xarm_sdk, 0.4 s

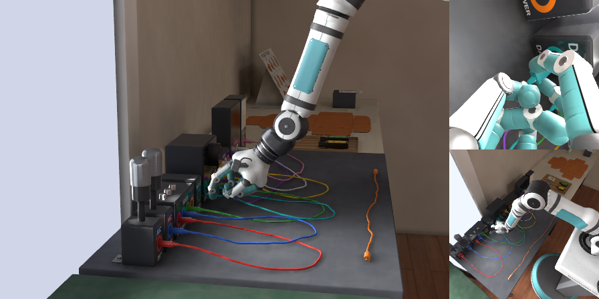R 725 111 35, 67 -2 -75, 19 -96 20, 24, tips 0 16 123, 23 -8 146, 15 20 147, 14 -13 100, 23 8 77. Base. Camera 407 1730 519, 18 -96 -21, -98 -19 0
arm.set_servo_cartesian([725.3, 111.0, 34.9, 165.1, -39.5, 20.7])
arm.set_gripper_position(131)
arm.move_thumb(0.0, 15.6, 123.1)
arm.move_index(22.6, -7.8, 145.7)
arm.move_middle(14.8, 20.5, 146.6)
arm.move_ring(14.4, -13.2, 99.8)
arm.move_little(22.8, 7.8, 77.4)
base.move(0.0, 0.0, 0.0)

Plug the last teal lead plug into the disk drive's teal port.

arm.set_servo_cartesian([729.4, 111.8, 34.7, 165.1, -39.6, 20.6])
arm.set_gripper_position(159)
arm.move_thumb(0.0, 28.1, 100.8)
arm.move_index(15.7, 7.9, 139.3)
arm.move_middle(18.5, 3.4, 140.3)
arm.move_ring(12.5, -17.2, 93.5)
arm.move_little(20.3, 6.7, 93.5)
base.move(0.1, 0.0, 0.0)
